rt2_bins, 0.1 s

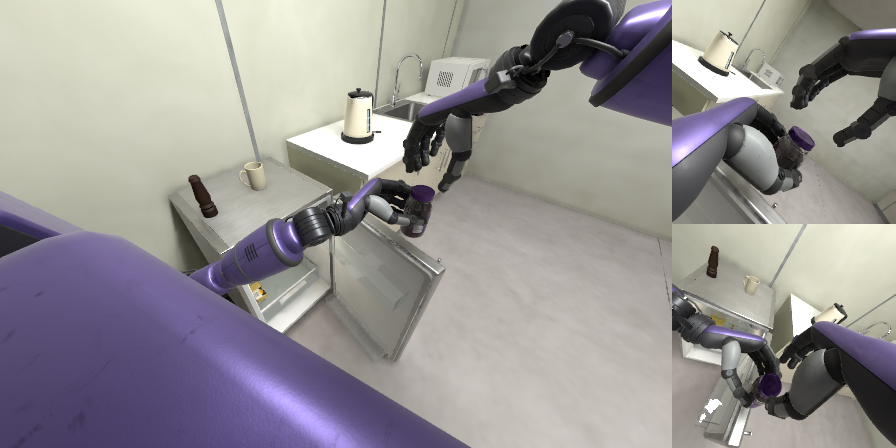R 724 78 1206, 0 0 -100, 57 82 0, 89, tips 26 24 218, 37 140 220, 7 140 219, -22 141 213, -48 145 191. L 726 82 1084, 38 -89 -25, -92 -36 -12, 71, tips 27 -30 218, 37 -128 219, 7 -127 219, -22 -122 213, -48 -126 191. Camera 124 40 1508, 66 36 -66, 47 -88 -1

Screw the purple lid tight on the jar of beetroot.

0 128 128 123 128 128 128 134 128 130 128 128 126 128 128 126 128 128 126 128 128 127 128 128 128 128 128 128 128 170 128 128 128 128 128 128 128 128 128 128 128 128 128 128 128
